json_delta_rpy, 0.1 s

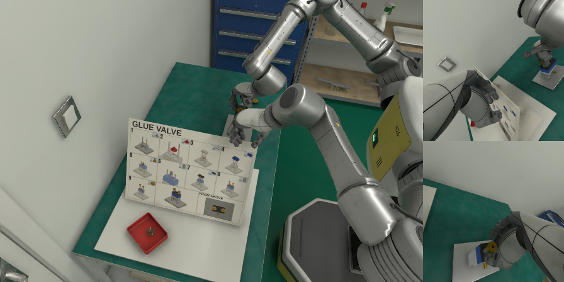R 609 -111 160, -1 -1 -100, 78 -62 0, 32, tips 15 27 134, 25 75 135, 6 75 135, -11 43 71. L 551 172 317, 0 0 -100, -95 30 0, 24, tips 15 -30 134, 25 -71 135, 6 -71 135, -11 -72 131. Base. Camera 537 730 963, 13 -63 -77, -97 -23 2

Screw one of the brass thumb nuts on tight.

{"right": {"position": {"x": -0.1, "y": -0.8, "z": -0.2}, "rotation": {"roll": 0.1, "pitch": -0.1, "yaw": 11.0}}}
